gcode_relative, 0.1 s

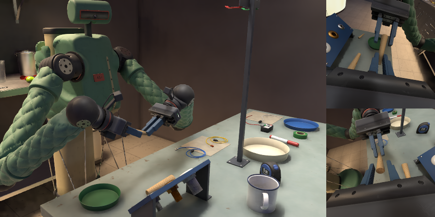R 669 -454 173, 23 83 -52, 96 -27 0, 34. L 685 -396 161, -22 -86 -46, -97 25 0, 12. Camera 1184 -1161 501, -48 84 -27, 87 50 0

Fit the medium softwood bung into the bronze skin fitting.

T1 G91 G1 X0.0 Y0.0 Z0.0 A0.0 B0.0 C0.0 S0.4
T2 G91 G1 X0.0 Y0.0 Z0.0 A0.0 B0.0 C0.0 S9.3
